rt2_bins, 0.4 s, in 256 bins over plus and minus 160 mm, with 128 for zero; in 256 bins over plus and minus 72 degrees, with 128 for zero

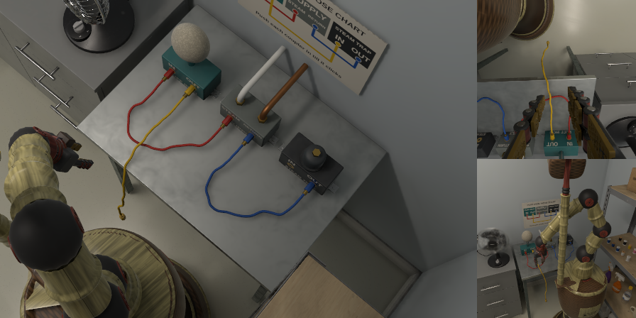R 197 305 1051, 29 2 -96, -12 99 -1, 39. Camera 88 -275 2681, 23 18 -96, 73 -69 5

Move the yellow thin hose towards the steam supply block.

0 128 129 104 128 128 128 179
